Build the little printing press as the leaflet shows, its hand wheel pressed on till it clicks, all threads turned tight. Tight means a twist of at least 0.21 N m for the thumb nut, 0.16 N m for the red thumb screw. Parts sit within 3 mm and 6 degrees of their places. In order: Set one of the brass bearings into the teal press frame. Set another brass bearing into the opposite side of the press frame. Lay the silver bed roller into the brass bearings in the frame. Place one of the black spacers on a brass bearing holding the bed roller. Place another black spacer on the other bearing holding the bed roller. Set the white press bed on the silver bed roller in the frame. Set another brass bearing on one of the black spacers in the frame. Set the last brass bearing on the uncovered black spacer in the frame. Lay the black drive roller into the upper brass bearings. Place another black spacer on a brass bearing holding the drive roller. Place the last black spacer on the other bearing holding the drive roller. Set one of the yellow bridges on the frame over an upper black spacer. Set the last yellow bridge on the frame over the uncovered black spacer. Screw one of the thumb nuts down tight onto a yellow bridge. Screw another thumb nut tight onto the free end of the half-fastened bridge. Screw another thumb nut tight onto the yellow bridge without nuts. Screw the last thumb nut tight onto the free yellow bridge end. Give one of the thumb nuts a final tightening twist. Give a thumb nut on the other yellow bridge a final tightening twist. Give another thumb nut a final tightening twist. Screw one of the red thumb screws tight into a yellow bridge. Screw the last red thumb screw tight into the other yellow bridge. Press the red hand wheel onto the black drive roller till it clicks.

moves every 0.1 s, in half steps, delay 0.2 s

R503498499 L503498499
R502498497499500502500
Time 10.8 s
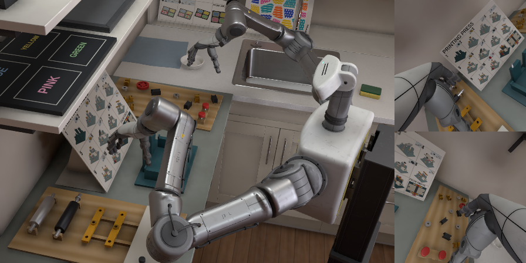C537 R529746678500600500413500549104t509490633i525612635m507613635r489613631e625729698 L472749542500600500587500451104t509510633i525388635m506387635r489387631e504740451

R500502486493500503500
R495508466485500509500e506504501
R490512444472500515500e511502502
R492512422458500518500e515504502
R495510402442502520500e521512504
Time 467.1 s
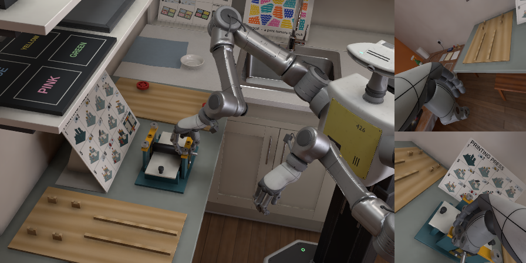C537 R513776584500600500403500522019t516533634i527566635m508571636r489546560e545692662 L575767512500600501585500553030t515472634i525426635m507427635r489426631e645730451

Rt500498499i500502499m499502499
Rt499493500i499506500m499505499r500499503
Rt499493500i499509500m499505499r500499506
Rt499496501i499506501m499502500
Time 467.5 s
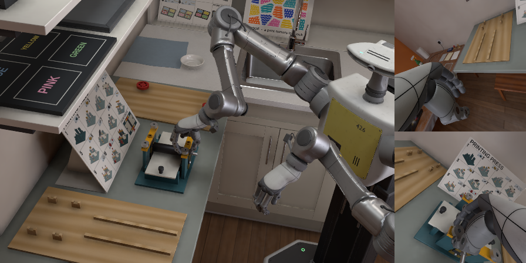C537 R513777584500600500403500523024t515531633i527570635m508573636r489546560e545692662 L575767512500600501585500553030t515472634i525426635m507427635r489426631e645730451

R503496499i499502500r501499506
R503484499m500499500r501499505
R503468502500498500500i500499500r500499504
R505456510500484500500
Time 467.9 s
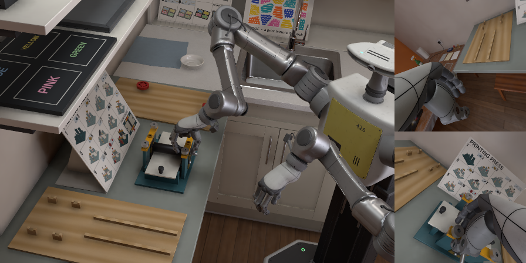C537 R513776584500600500403500523035t514525634i526577635m507576636r489544568e545692662 L575767512500600501585500553030t515472634i525426635m507427635r489426631e645730451

R507452519500466500500r500499501
R508464529500448500500
R507480530500436500500e537522587
R507492530500430500500e541528585
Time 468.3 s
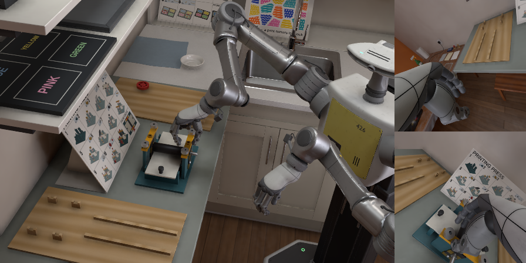C537 R514767586500600500400500506035t514525634i526576636m507576636r489543571e549691669 L575767512500600501585500553030t515472634i525426635m507427635r489426631e645730451

R506494528500428500500e542532580
R507494526498428499500e542532572
R508494524498428499500e539526558
R508496524498430499500e533520545
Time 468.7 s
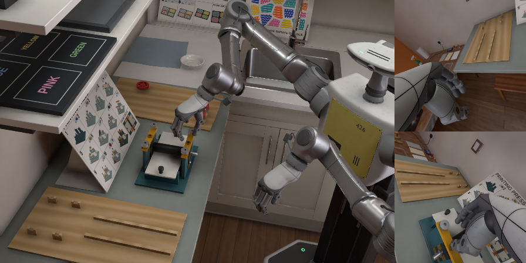C537 R515766593500600501411500455035t514525634i526576636m507576636r489543571e557697688 L575766512500600501585500553030t515472634i525426635m507427635r489426631e645730451

R507496526498430499500
R507496526498428499500
R506496525498428499500
R507496523501428498500
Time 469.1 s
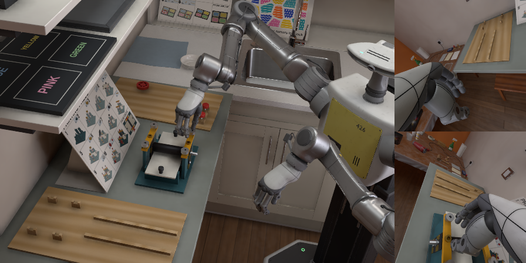C537 R516765598500600501445500416034t514526634i526576636m507576636r489543571e565702699 L575766512500600501585500553030t515472634i525426635m507427635r489426631e645730451

R509496522501428498500
R509496522499428497500
R508496524499428497500
R508496524499430497500e471482463
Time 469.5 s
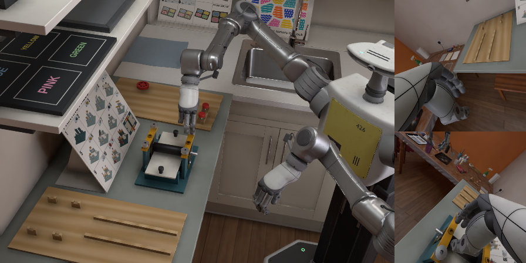C537 R517765604499600500495500400034t514526634i526576636m507576636r489543571e566702700 L575767512500600501585500553030t515472634i525426635m507427635r489426631e645730451

R510498525501432498500e469482459
R509500522501440498500
R509504520501452498500
R507508516502468497500
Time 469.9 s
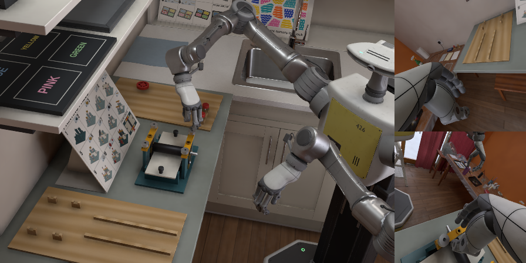C537 R518765610499600499545500411034t514526634i526576636m507576636r489543571e562700695 L575766512500600500585500553030t515472634i525426635m507427635r489426631e645730451

R505508510504482498500
R504504505
hold
R504500500500500500500
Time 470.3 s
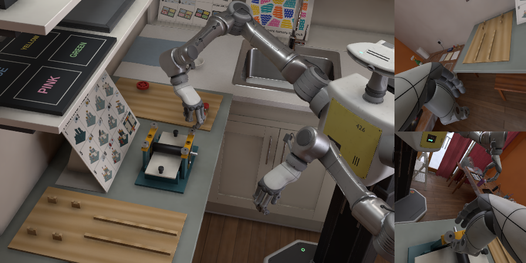C537 R519767613500600500562500422034t514526634i526576636m507576636r489543571e559699692 L575766512500600500585500553030t515472634i525426635m507427635r489426631e645730451

hold
hold
R504504498
R504512498
